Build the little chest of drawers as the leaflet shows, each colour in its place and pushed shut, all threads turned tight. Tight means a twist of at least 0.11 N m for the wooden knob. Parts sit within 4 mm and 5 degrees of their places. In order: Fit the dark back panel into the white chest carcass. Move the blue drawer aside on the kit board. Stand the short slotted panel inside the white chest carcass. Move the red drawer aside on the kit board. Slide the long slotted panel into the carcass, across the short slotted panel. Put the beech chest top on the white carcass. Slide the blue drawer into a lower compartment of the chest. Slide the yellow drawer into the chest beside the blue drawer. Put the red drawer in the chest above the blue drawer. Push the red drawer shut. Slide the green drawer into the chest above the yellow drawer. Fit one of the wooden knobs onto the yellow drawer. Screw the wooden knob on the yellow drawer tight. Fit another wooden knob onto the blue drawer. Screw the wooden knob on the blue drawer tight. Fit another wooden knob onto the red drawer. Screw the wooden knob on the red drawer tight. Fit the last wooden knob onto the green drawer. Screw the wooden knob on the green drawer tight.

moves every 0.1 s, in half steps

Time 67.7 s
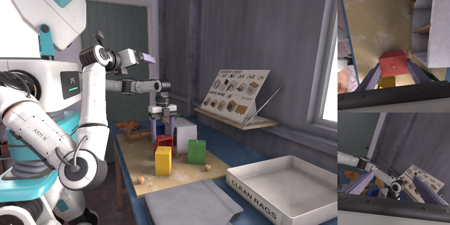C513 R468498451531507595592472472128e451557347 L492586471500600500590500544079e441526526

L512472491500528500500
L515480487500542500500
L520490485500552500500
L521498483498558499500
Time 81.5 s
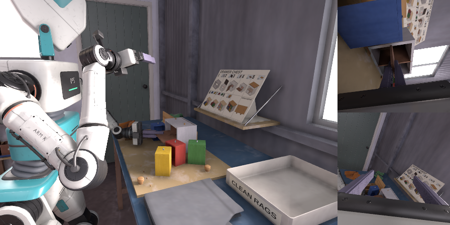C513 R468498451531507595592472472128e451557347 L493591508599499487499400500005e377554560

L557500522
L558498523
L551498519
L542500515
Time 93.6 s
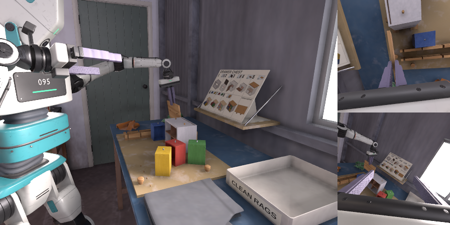C513 R450498410567507574572472437128e392557322 L506559562516598507408517465008e421492548

L535448449515500456500
L517464432515500456500
L499480418515502458500e444578545
L486488408515502458500
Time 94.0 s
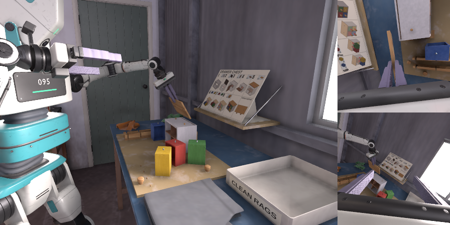C513 R450498410567507574572472437128e392557322 L511551548547586519419551470008e407501558

L479488400515502456500
L476486395516500454500
L480488421513500464500
L489496459506502482500
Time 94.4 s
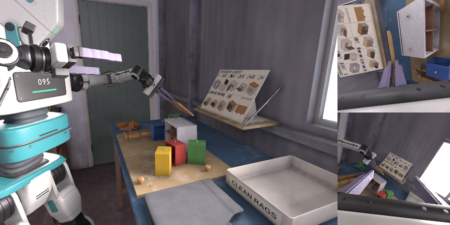C513 R450498410567507574572472437128e392557322 L506548527573563528441578478008e404517560

L496500482502502491500
L497500488502500494500
L497500485503500492500
L497498485503500492500
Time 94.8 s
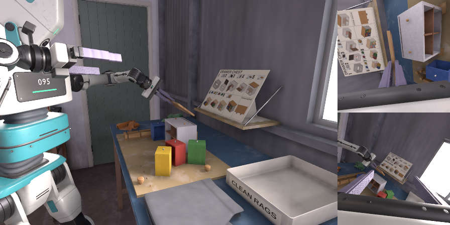C513 R450498410567507574572472437128e392557322 L505549524576558529446581479008e405516560

L497500485503500492500
L497498485503500492500
L493498502503498492500
L490500513503496492500e491644495
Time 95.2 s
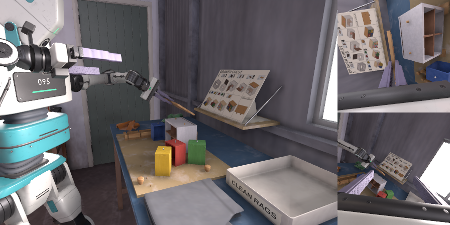C513 R450498409567507574572472437128e392557322 L504548523579553532450585481008e405515560

L497502485502502491500e515696461
L502500458502504491500e529642449
L500498464503502492500e520566468
L496500476505502491500e505530484
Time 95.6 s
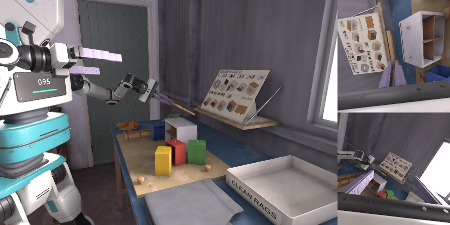C513 R450498410567507574572472437128e392557322 L504548517582548532455588483008e408545553

L493518464507500478500e494542482
L492536443513500464500e488560473
L494550439514500460500e474578462
L500558454511500463500e456592453
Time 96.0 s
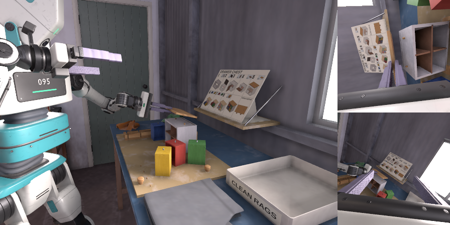C513 R450498410567507574572472437128e392557322 L503558505591523535479597492008e406558546

L502556471511502473500e449580455
L504546485507502485500e456556465
L507528495503500492500e470534474
L504514501e482520484
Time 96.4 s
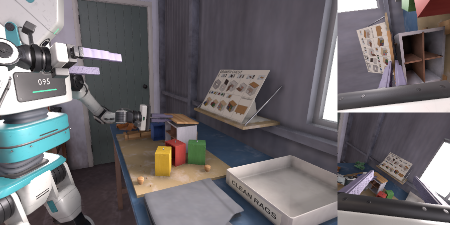C513 R450498410567507574572472437128e392557322 L504567502593512535489599496008e396571538

L503506502e491510493
L502500501
hold
hold
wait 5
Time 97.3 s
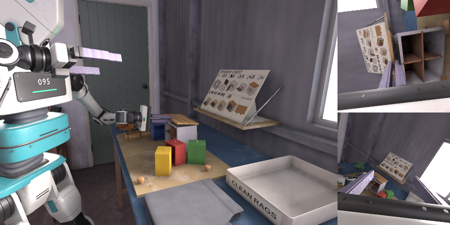C513 R450498410567507574572472437128e392557322 L504567503593512535489599496008e395573537

L499500502500500497500e491506495
L499504502501500496500e483512492
L499508502e483514489
L500506500e487512490
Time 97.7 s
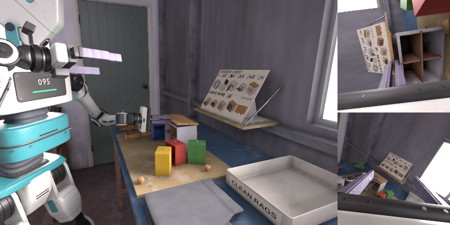C513 R450498410567507574572472437128e392557322 L504569503593510535491599496008e393575535

Le494506495
hold
hold
L500498500500500500510e495506493
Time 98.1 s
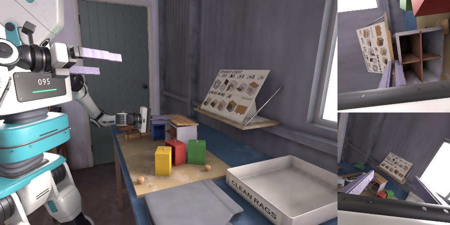C513 R450498410567507574572472437128e392557322 L504569503593510535490599497008e392575535

L500496500500500500506e492510491
L500496500e495506493
Le497502498
L496502499e492506494
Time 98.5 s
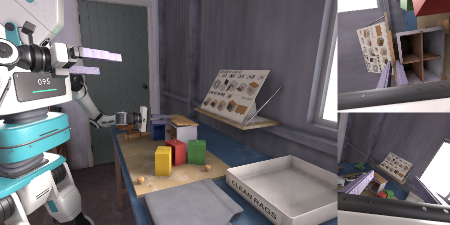C513 R450498410567507574572472437128e392557322 L504568503593510535490599496014e391577533

L492500497e486512489
L488498496e483512486
L488500496e483512486
L491500495e483512486
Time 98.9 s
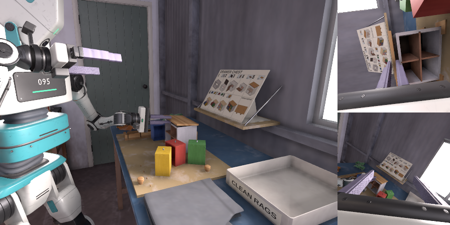C513 R450498410567507574572472437128e392557322 L501568502593510535490599496014e388579531

L494502498e484512485
L496506499e484512485
L498512499e484512485
L500512500e485510483
